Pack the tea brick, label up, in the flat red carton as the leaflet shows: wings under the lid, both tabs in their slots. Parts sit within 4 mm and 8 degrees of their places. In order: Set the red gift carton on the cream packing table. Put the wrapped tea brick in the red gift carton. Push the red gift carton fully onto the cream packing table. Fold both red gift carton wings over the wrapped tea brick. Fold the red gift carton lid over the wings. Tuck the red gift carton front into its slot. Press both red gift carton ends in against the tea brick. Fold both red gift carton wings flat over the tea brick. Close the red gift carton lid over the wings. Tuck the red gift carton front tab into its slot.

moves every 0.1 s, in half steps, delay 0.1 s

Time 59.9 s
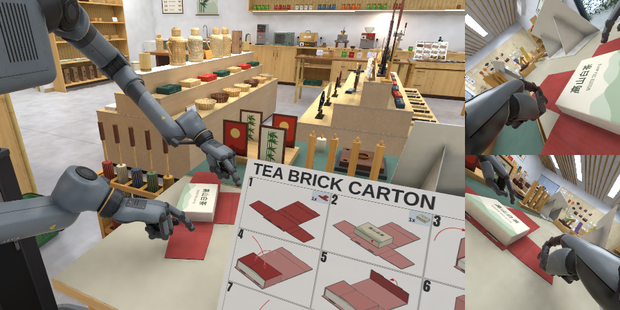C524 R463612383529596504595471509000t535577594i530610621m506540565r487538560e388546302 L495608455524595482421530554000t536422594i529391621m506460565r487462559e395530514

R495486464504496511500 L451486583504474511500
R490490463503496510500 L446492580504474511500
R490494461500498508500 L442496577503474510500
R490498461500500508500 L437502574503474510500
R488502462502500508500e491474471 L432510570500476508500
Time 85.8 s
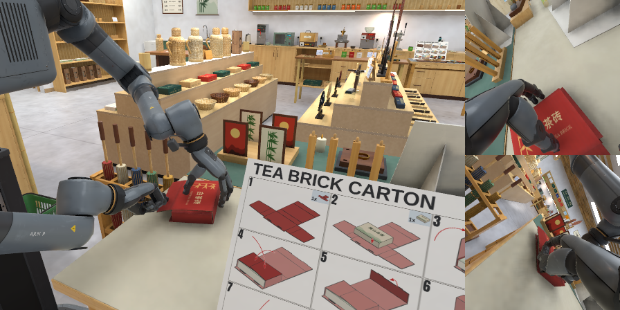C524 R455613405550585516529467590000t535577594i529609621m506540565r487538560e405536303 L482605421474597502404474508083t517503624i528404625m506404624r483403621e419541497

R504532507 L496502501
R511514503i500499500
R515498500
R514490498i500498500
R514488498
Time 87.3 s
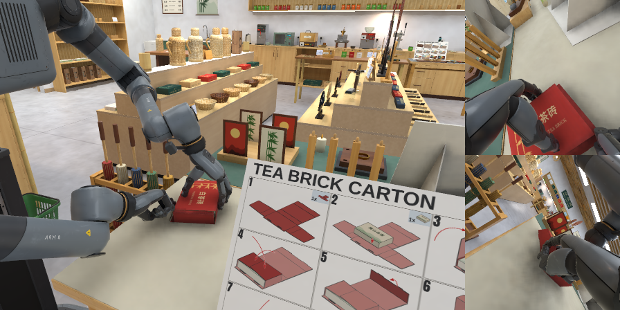C524 R459617406550585517527466590000t535577594i530612620m506540565r487538560e405538305 L482607421475597502404475508085t517503624i528402624m506402625r483403621e418542497

R499502496i500496502e506494500 Li500504501m500503500
R487498493e502492493 L503502501i500505501
R476494489i500495502e495492485 L511488501m500503500
R476494489e493494485 L513482500t500498500
Re496496493 Lm500501500
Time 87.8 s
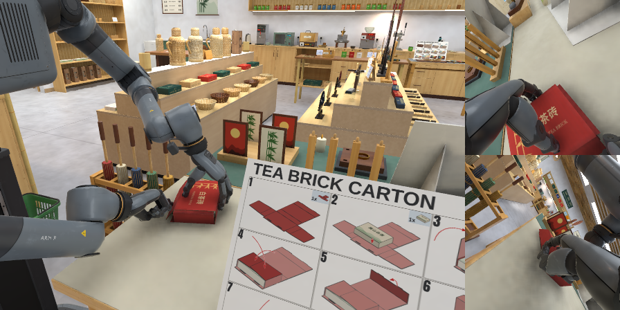C524 R456616405550585516528467590000t535577594i529609621m506540565r487538560e405537303 L484606421474597502404474508082t517504624i528406625m506405625r483403621e420541496

Li500498500m500498500
Ri500499500 Li500497499
L502500499
Ri500500499
Ri500501499 Li500499500
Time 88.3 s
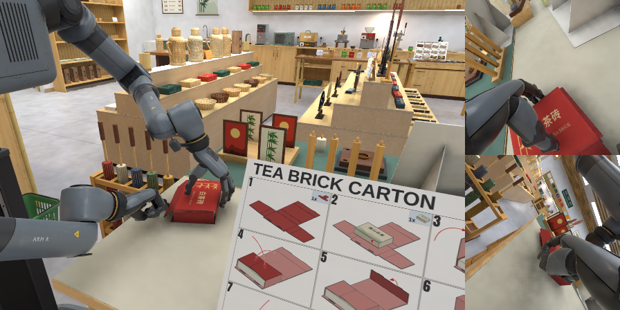C524 R455616404550585515529467590000t535577594i529608621m506540565r487538560e404536303 L484605421474597502404474508082t517503623i528404625m506403625r483403621e420541496

hold
Ri500501500 L502500499
hold
Ri500499500
Ri500501500
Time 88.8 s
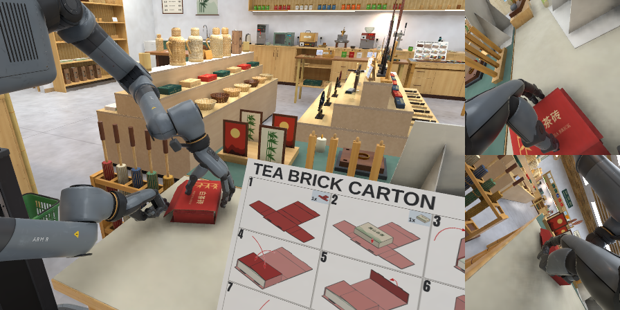C524 R455616404550585515529467590000t535577594i529610621m506540565r487538560e404536303 L485605421474597502404474508083t517503623i528404625m506403625r483403621e420541496

Ri500501500
R503496501500498500500i500500501 L497498499500498500500
R507496502i500500501 L496496499500496500500
R508510506500498500500i500501500 L494496500
R506524506 L494498500
R508518504
R509502501i500501499 L498500501
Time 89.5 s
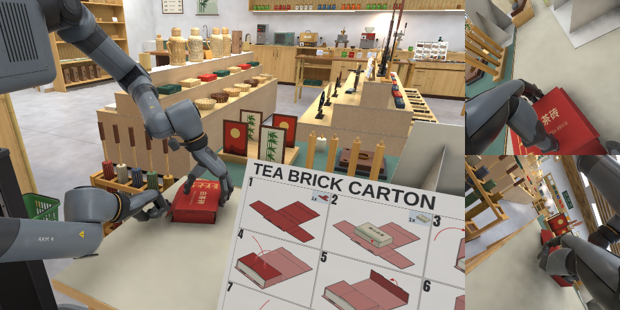C524 R456618405550585516527467590000t535577594i530611621m506540565r487538560e404538305 L483605421474597501404474506083t517503623i528403625m506403625r483403621e420541496

R512490498
R514486498i500500499
R515484500i500498500
R516486499 Lm500501500
R516492497i500498501e513492500
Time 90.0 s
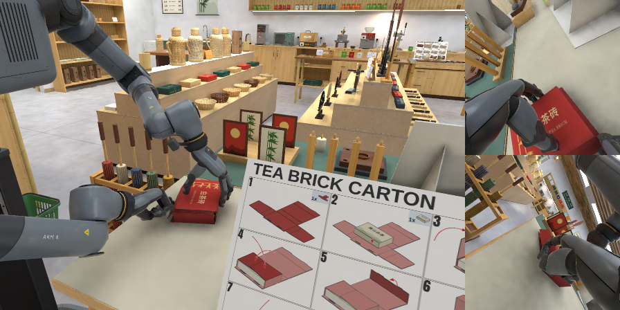C524 R459615405549585517527467591000t535577594i530611620m506540565r487538560e406536304 L483605421474597501404474506084t517503623i528403625m506403625r483403621e419541496

R518498496i500497501e511494503 Li500502500
Li500502501m500502500
Ri500497501 Li500503501
Ri500497502 Lm500503500r500501501
Li500504501
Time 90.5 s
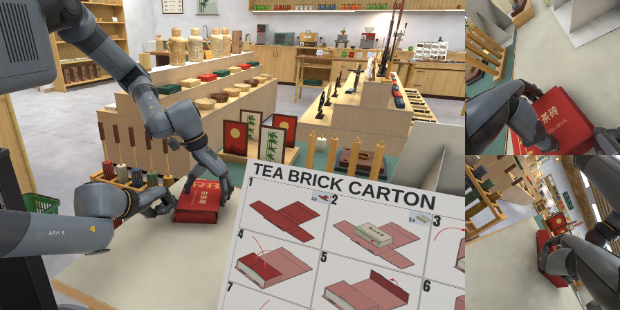C524 R461614405549585517526467591000t535577594i530610620m506540565r487538560e407536304 L483604421474597501404474506085t517503623i528402625m506402625r483402621e420541496

Ri500498501 L496500499m500504500
R501506497 L492498500i500505501r500502500
R495510497500502500500 L490496501501498502500
R492516496 L490496501i499506500
R492518496 L489498499m500504500r500502500
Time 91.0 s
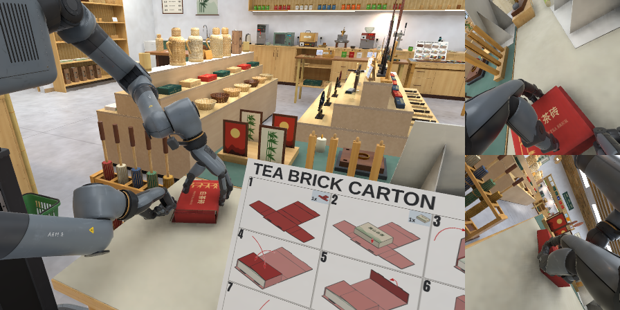C524 R460616405550585517526467591000t535577594i530610620m506540565r487538560e406537304 L483604421474597501404474505084t517503623i528403625m506402624r483403621e419541497

R499514498i500498501 Lm500504500
R508506500 Lm500504500
R514500498
R518500496498502501500i500497501 L496502499498500501500
R520500496 L496502499i499505501r500501500
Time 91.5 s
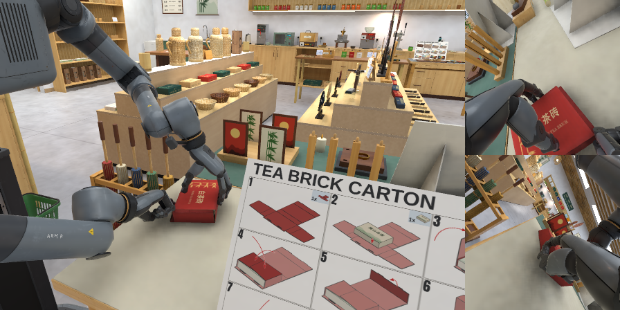C524 R460617405549585518525467591000t535577594i530610621m506540565r487538560e405538305 L482604421474597501404474505083t517503623i528403624m506403624r483404621e419541497

R520500496
hold
R515500495 Li499507502
Lm500506501
Li499508502
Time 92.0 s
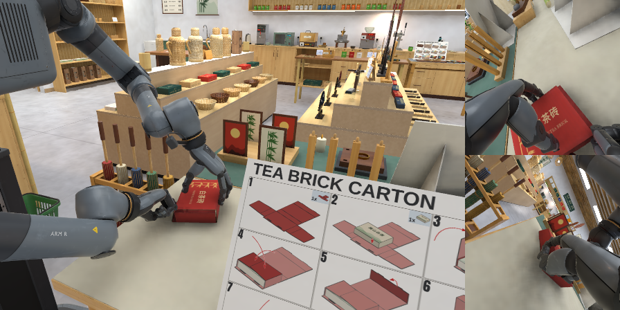C524 R461616405549585518524467591000t535577594i529610621m506540565r487538560e406537305 L482604421475597501403475506085t517503623i528402625m506402624r483403621e419541497

hold
Lm500507500
R507498496 L494502500501498502500i499509501
R503496497500504500500 L494502502m500507500
R505494496i500499501 L494502502501498502500m500507500r500502501
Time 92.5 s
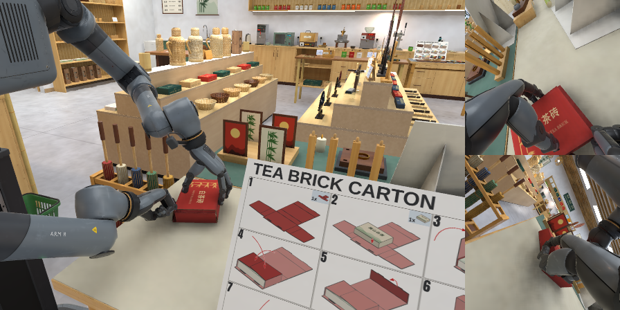C524 R461616405549585518524468592000t535577594i529609621m506540565r487538560e406537304 L482604422475597501403475505083t517503623i528404625m506404625r483404621e419541497

R508490498 Lr500501500
R510490497i500499500 Lr500499500
R512492498i500500499 L496500499
Lm500503500
R510498497 Li499505500
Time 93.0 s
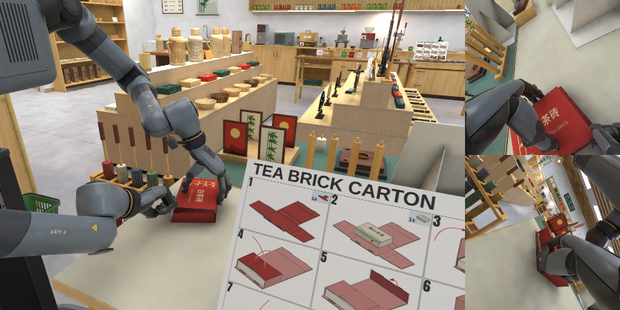C524 R462614405549586517524468592000t535577594i529609621m506540565r487538560e407536304 L482604422474597501403474504081t517503623i528405625m506405625r483404621e419542497

Lm500502500
Ri500501500 Li499505500
hold
R506504498502500499500e503498503 L496506499500496500500m500502500
R507510496502498499500e506498505 L496512501500494500500i499505501
R506516494i500501500e508498506 L496516501
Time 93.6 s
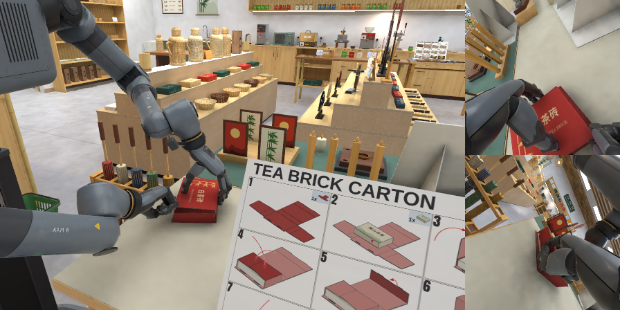C524 R462615405549585519522467592000t535577594i529609621m506540565r487538560e408535304 L482605422475597500403475502082t517503623i528405624m506404624r483404621e418542496

R505516496i500501500e511498507 L496518501
R506512498m500501499 L496520501
R504510499 L496516501i500504501m500501501
R499508498 L496514501i500503501
R491504499 L498514501
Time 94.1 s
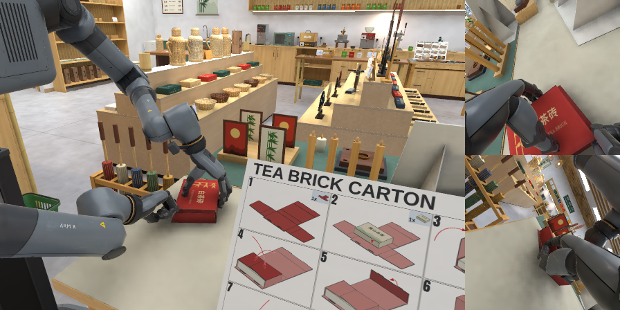C524 R462617405549585519522466592000t535577594i530611620m506541564r487538560e409535305 L483607422475597500403475502083t516504623i528405625m506405625r483404621e418543496

R484502497i500499501m500499500 L500512500i500502501
R480498496i500499500 L501508502t501496501m500499499
R479494492 L507494502t501495502i500500501m500498499
R481492491 L513480500t501494502i500499500
R490494495 L511482501i500498499m500499500
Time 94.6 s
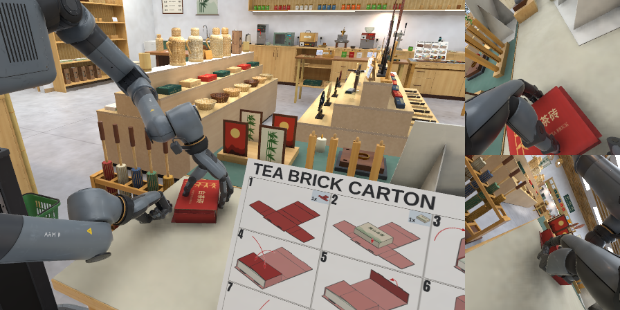C524 R457616403549585519523467592000t535577594i529610621m506540564r487538560e405536302 L484606422474596500404474502081t517503624i528406626m506404624r483404621e419542495

R496498499500498500500 L504492501t500499500
Rm500500501 Lt500501499i500498499
Lt500502499
R501498496 L500496500
R495492478498502507500 L505474503
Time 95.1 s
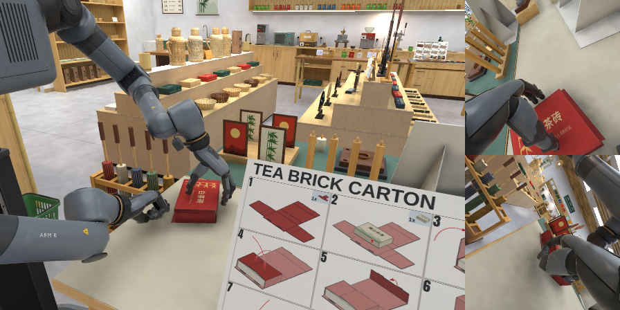C524 R457616403549585519522467592000t535577594i529610621m506540565r487538560e405535302 L485604422474597500403474502083t517503623i528404625m506403624r483404621e420542496

R491486459497502516500 L506452513497500499500e507476521
R493484445496502522500 L492454542493502498500
R497482442493502525500 L477470572488504495500
R502484445489502526500 L464486587487506493500
R509486449488502527500 L460494592487506493500
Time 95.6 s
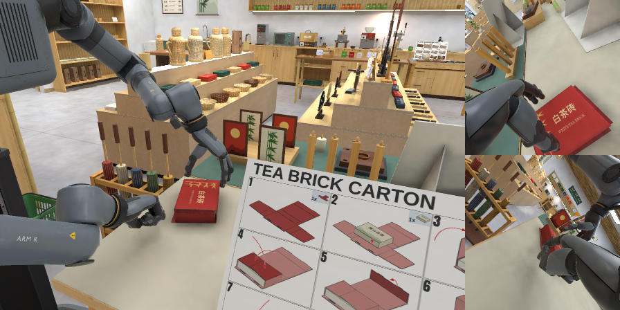C524 R455612388531594513530477593000t535577594i529610621m506540565r487538560e408522293 L481595435478597494403478506083t517503623i528404625m506403624r483404621e410531510

R521488460487502525500 L461502590486506494500
R532486469487502525500 L460506586486506494500
R550486484485502526500 L457512583487504493500
R563486499484502524500 L454520575488504495500
R566486509486502521500 L458540545492504496500
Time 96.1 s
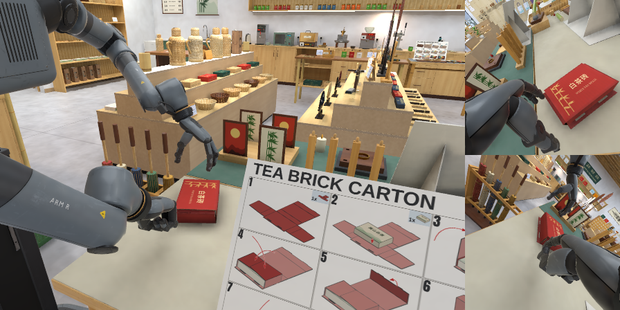C524 R465608382508600500535497594000t535577594i529610621m506540565r487538560e424504300 L470597458483597482402485514083t517503623i528404625m506403624r483404621e390510523

R559488513489502518500 L464552511
R536492520493500511500 L479536486498500501500
R514498523 L493512473
R501500523 L500500473
R498500521 L499500477
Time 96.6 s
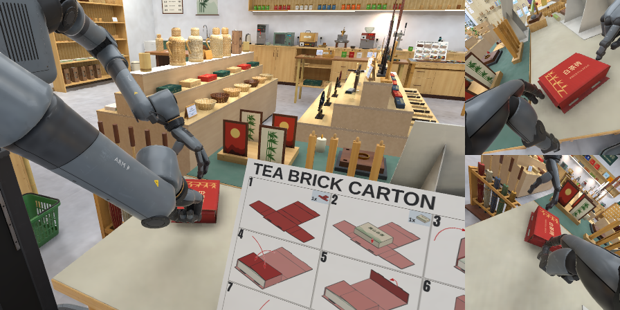C524 R473607387499600495535505593000t535577594i529609621m506540565r487538560e432500311 L465605455483597481402486515083t517503623i528404625m506403624r483404621e386517521

R499500517i500501500 L499500484
R498502515 L500500485
R497502511i501505498 L500500485i500499500
R495504506i501509497 L498500488
R496504495i501511496 L497500499i500497499
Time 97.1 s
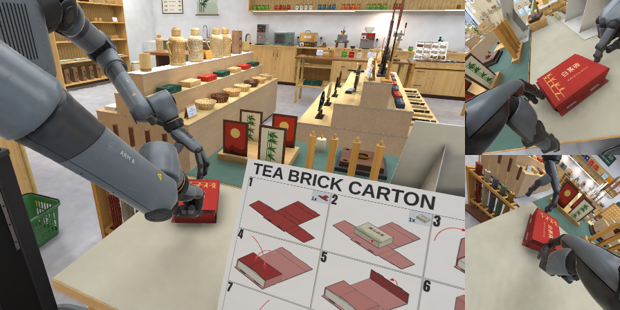C524 R473606390499600495536505593000t535577594i529600623m506540565r487538560e433499313 L465605454484597481402486513082t517503623i528406625m506403624r483404621e385519520

R495504483i501512496 L497500511
R497504470i501510497e483508472 L500498527
R497502463i501508497 L501498537
R500500475i500501500 L500500525i500501500
Ri500497501
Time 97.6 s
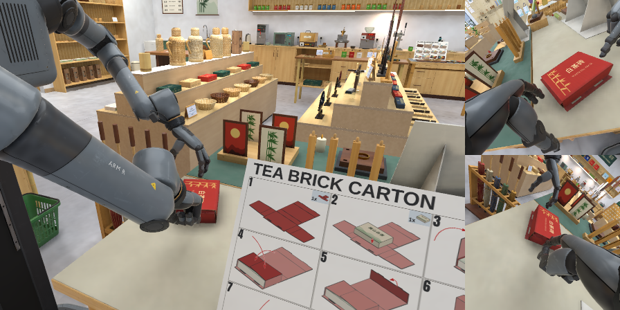C524 R472607383499600495535505593000t535577594i530614619m506540565r487538560e429501307 L465604460484597481402486515084t517503623i528403624m506403624r483404621e385514522

hold
R500500500
hold
hold
L498500501
L496502501
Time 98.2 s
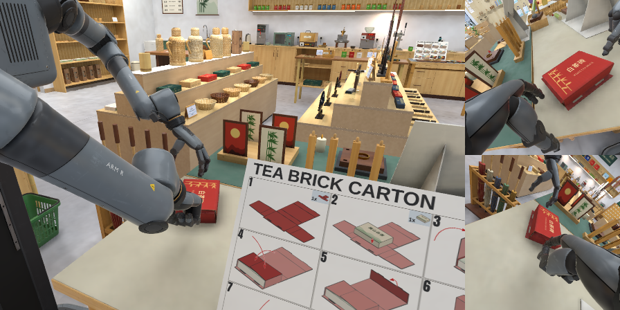C524 R472607383499600495535505593000t535577594i530611620m506540565r487538560e429501307 L465604460483597481402486515083t517503623i528404624m506403624r483404621e385513522

hold
hold
hold
R502500512 L500500492
R503500522 L496500482
R502500527500502500500 L497502476
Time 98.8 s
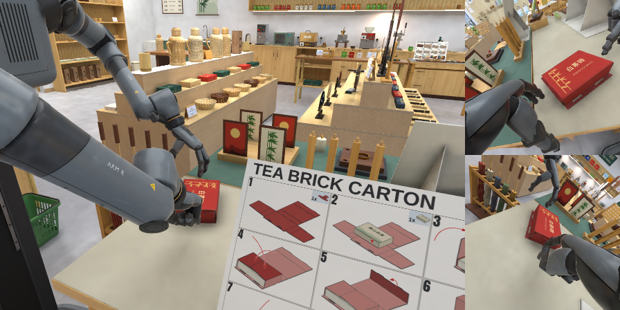C524 R473607384499600495535505593000t535577594i530611620m506540565r487538560e430501309 L465605459483597481402486515083t517503623i528404624m506403624r483404621e385515522

R500500525 L500500473
R500500521 L501498477
R502500518 L498500482
R499500517 L498500480
R498502513i501505498 L497500478i500499501
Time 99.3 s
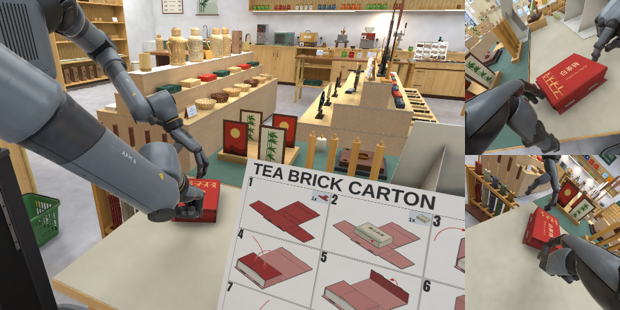C524 R473606390499600495536505593000t535577594i529602623m506540565r487538560e433500313 L464605455484597482402486513083t517503623i528405624m506403624r483404621e384519520

R497504511i501509497 L498500480
Li500497500
Ri501513497
Ri502515496
R497506503i502517495 Li500496499
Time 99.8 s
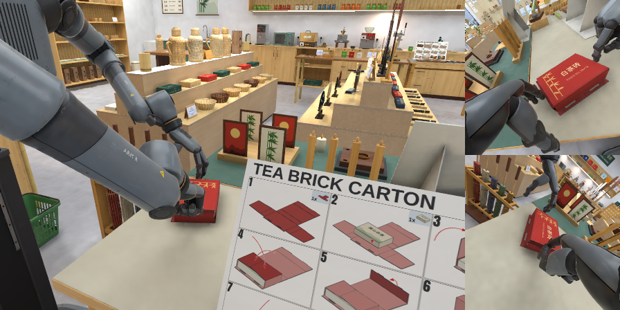C524 R473606391500600496537504593000t535577594i528597624m506540565r487538560e433500313 L464605454485597482402487512082t517503623i528406625m506403624r483404621e384520520

R492506488501504502500i502519494 L501502491496508501500
R488506474503512501500i502520493 L504502499i500495499
R486504481504522501500i502520492 L504502507498508501500
R487502493506530500500i502514493 L504504513
R487502504509532501500i501510495 L502504512
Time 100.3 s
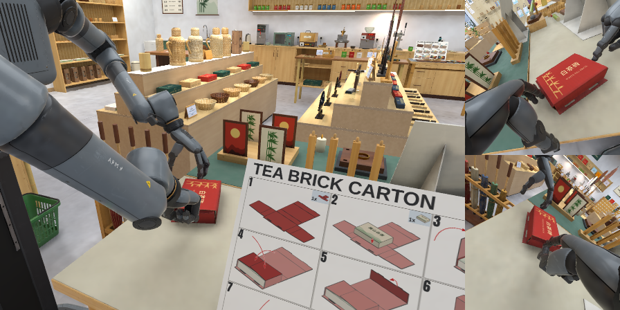C524 R471607387498600499551501586000t535577594i530617618m506540565r487538560e431498310 L465605455484597481402487515084t517503623i528402625m506403624r483404621e385518521

R486502509509532501500i501508496 L500504508
R485504507508534500500i499494503 L499502504i500501500
R485504507508534500500i499487506 Li500502500
R485504507509532501500i499488505e510492518 Li500502500
R483506507509532501500i499494501e506502511 Li500502500
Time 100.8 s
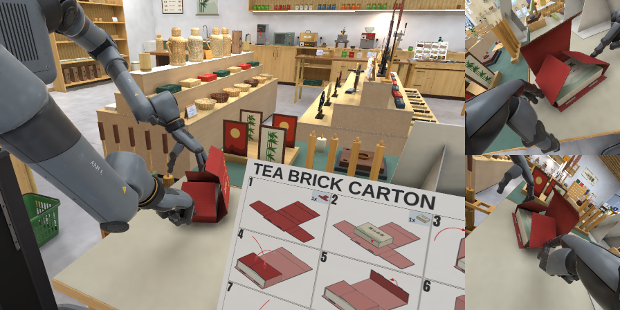C524 R467608389499600509575495566000t535577594i530611621m506540565r487538560e433495313 L465606457484597481402487516084t517503623i528403624m506403624r483404621e386517521

R485506511506532500500e498518501
R485508511506532500500e491530492 Li500501501
R485506511509532501500i500500499e484538484 Li500501501
R484506509509532501500i500499500e482542483
R485506511507532502500i500498500e481546487
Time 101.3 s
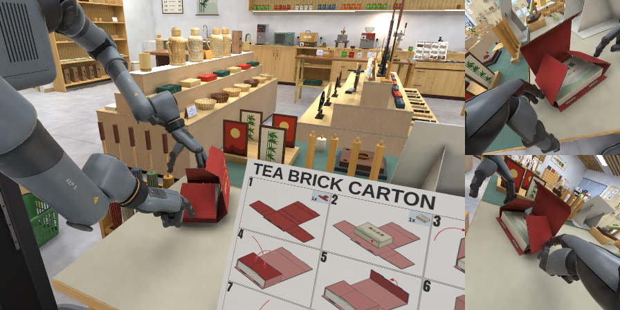C524 R463609392503598517592490539000t535577594i530610620m506540565r487538560e430503310 L465606457484597481402487516083t517503623i528404625m506403624r483404621e385517521

R486506515506532500500
R488506521506528500500
R488504527506522500500 Li500500499
R493504525503512501500i500498501 L500500494
R496504522 L500500485
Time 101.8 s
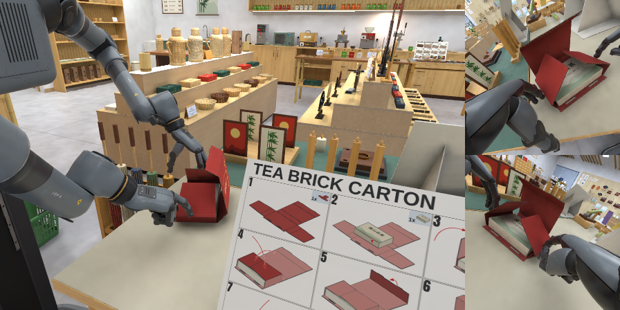C524 R461609398508597522598489516000t535577594i530611619m506540565r487538560e428513311 L465606456484597481402487516083t517503623i528404624m506403624r483404621e385518521

R500504519i500496502 L500500481i500499500
R502504518 L501500483
R501506516i499494503e507502517 L502500485
R500508515i500497502e507502517 L502500485
R502508512e506502513 L502502485
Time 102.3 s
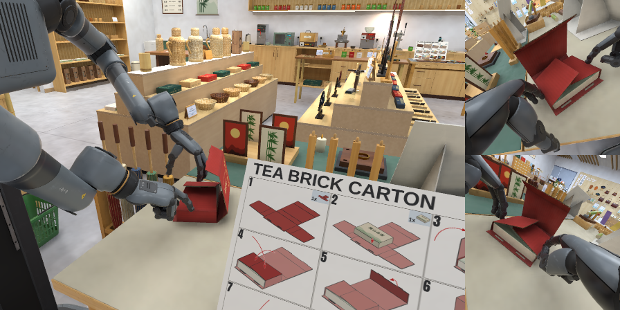C524 R461609402509597522598488515000t535577594i530611620m506540565r487538560e429514315 L465606453484597481402487515082t517503623i528405625m506403624r483404621e386521519

R500508513i500496502e506502511 L499502484i500498500
Re505500509 L499502484i500497500
hold
Li500495499
Ri499494503
L500502492i501494499
R499508503e484522488
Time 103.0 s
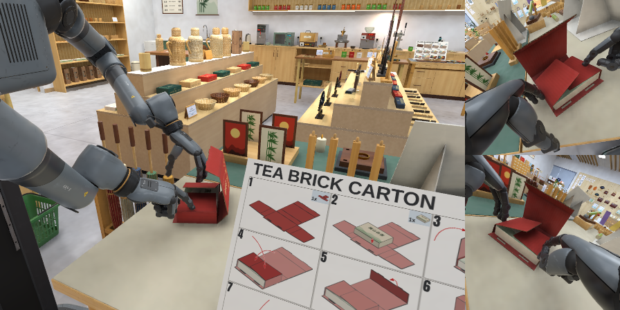C524 R461609403509597522598488515000t535577594i530612620m506540565r487538560e430514316 L465606451484597481402487514082t517503623i528406625m506403624r483404621e385522519

R499508504e464546473 Li501494499
Re458554473 Li501493499
Ri499494502e455554476
R499508504501496504500e452552482 Li501493499
Ri499494501e450552487 Li501493498
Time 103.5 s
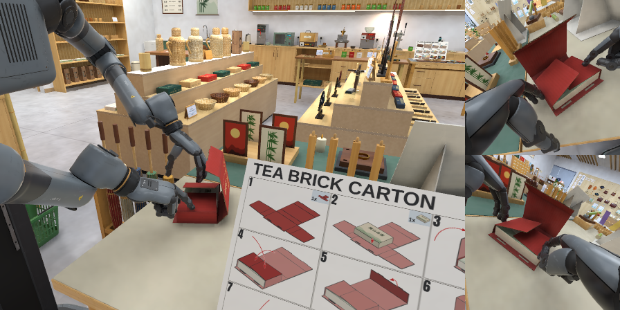C524 R461609403509597522598488515000t535577594i530611621m506540565r487538560e418528309 L465606451484597481402487514082t517503623i528405625m506403624r483404621e385522519

Ri500495501e451550490 L502502493i501492498
R500510500 L499502504
R502510499499494503500 L498500515500502500500
R503504495497488499500 L500498525e497472511
R500498487496482493500 L497492530499500498500i500499500e493468513
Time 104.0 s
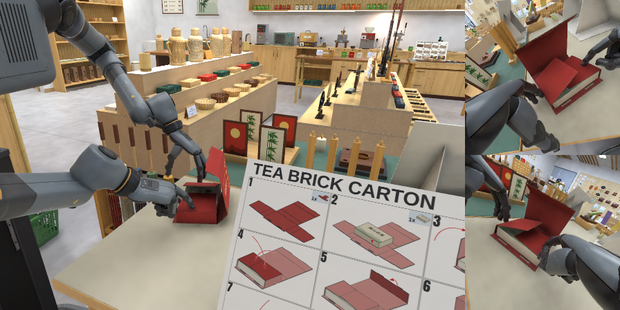C524 R461609403509597523598487517000t535577594i530610620m506540565r487538560e411533306 L465605453484597481402487515086t517503623i529398624m506403624r483404621e385519520

R496490482496478489500 L495478523499498496500i500503501e485466513
R497484476496474487500 L491464511498498494500i499505501e482468510
R497484476498472486500 L490464495i499505501e485480505
R499488477500472485500 L492474482501500496500e487502498
R500494481500472485500i500503499 L497490471501500496500
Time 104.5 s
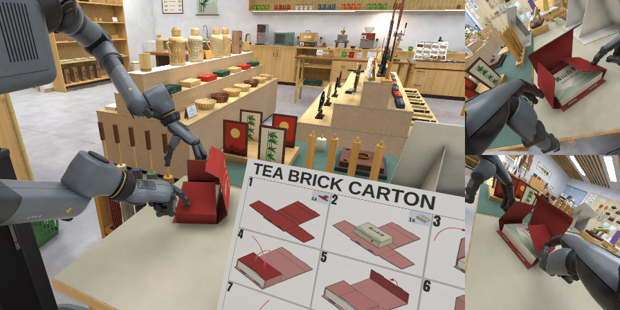C524 R461606398516596522589477539000t535577594i529606622m506540565r487538560e409528299 L463598456488597480401491514084t517503623i528403625m506403624r483404621e381514522

R502498485500472485500i500504499 L499502465499500496500
R503502489500472487500 L501510462
R503506491503472489500 L499514465
R506508498503472489500 L499516469
R512510505503472489500 L499518475
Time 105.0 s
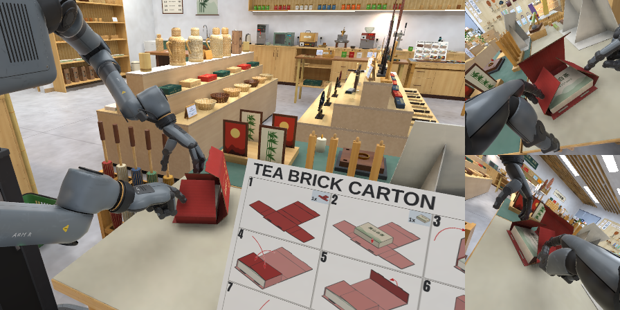C524 R461606395521594527572466561000t535577594i529610621m506540565r487538560e403529295 L463600447490597480401493514083t517503623i528403625m506403624r483404621e380524518

R515510514503472491500 L500518481
R516514516503472491500 L500516487
R517518515503472491500 L498510494
R516520510502472493500
R518518511505470494500
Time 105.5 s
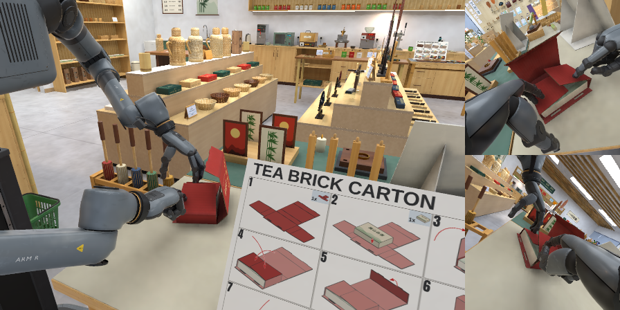C524 R465610398522591535549459577000t535577594i530610621m506540565r487538560e388548305 L463603443491598480401494514083t517503623i528403625m506404624r483404621e380528516

R518518511505472494500 L501506502
R511516507503484497500
R506512505 L499504503m500499501
L497490505
R500504500 L499472511m500498501
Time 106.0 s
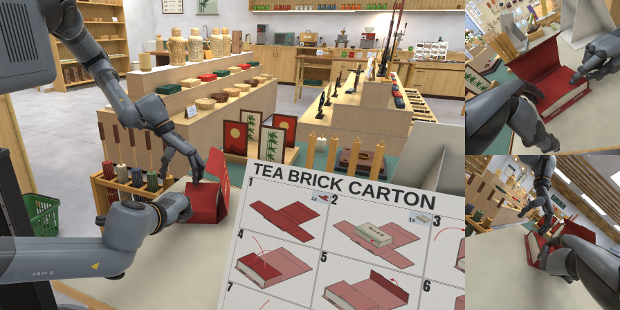C524 R468614400518590541535455583000t535577594i530611620m506540565r487538560e388552312 L463603443491598480401494514083t517503623i528403625m506403624r483404621e380527516

Ri500499500 L509460529m500499500
L516460543m500501500
L512474530
Ri500498501
hold
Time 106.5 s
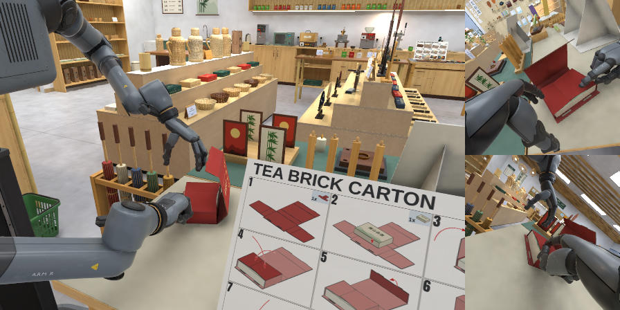C524 R468614400518590541535455582000t535577594i530611620m506540565r487538560e388552312 L465594450490597480401493514083t517503623i528403625m506403625r483404621e382517521

hold
Ri500497501 L500500500
L501500504503498501500
L508500512508496506500e523490505
L515500520514496512500
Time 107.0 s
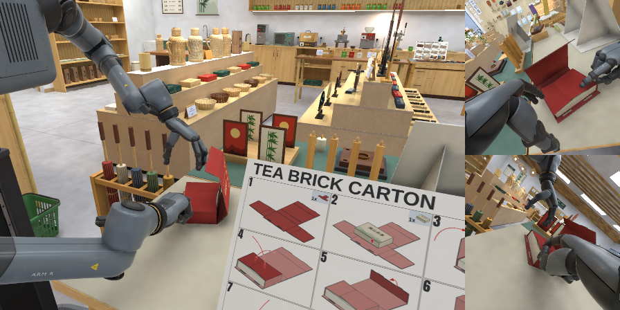C524 R468614400518590541535455582000t535577594i530611620m506540565r487538560e388552312 L465594450490598481401492513083t517503623i528403625m506403625r483404621e384517521

Ri500497501 L527500531522494516500
L541498535525492519500
L562496529522492516500
L579492519516496512500
Ri500497502 L591492509509498508500
